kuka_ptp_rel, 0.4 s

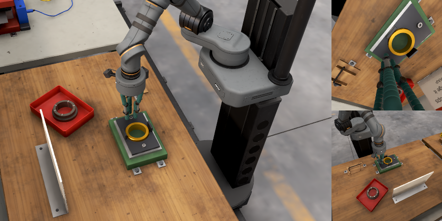R joints 52 -82 34 102 -14 52 -158, 481 65 80, 0 0 -100, 9 100 0, 19. Torso joints 781. Base. Camera 820 1041 1209, -30 -61 -73, -92 38 6

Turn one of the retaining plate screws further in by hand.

PTP_REL {A1 0.31, A2 -0.32, A3 1.24, A4 0.43, A5 0.57, A6 -1.99, A7 0.59}
